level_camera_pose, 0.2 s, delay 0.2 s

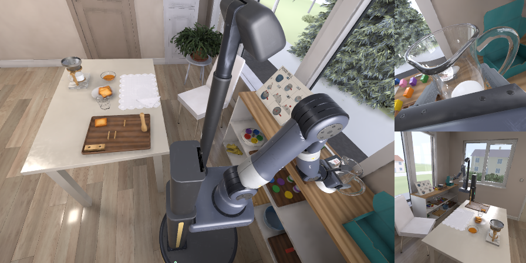R 709 636 366, 93 34 13, 13 0 -99, 90. Base. Camera 942, 8 74 66, 99 -11 0
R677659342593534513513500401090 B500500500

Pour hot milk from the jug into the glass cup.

R677659342593533513513500401072 B511499498
